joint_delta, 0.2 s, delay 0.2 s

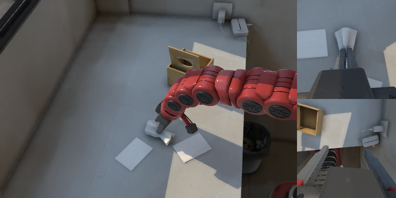R joints 69 36 -28 5 17 -40 5, 614 -396 341, 0 0 -100, -19 -98 0, 80. L joints 30 25 -22 -1 -6 -19 -14, 748 81 42, 30 -16 -94, -47 -88 0, 3. Torso joints 809. Camera 583 721 929, 19 -64 -74, -97 -21 -7

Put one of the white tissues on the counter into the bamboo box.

L568523423519509457597502
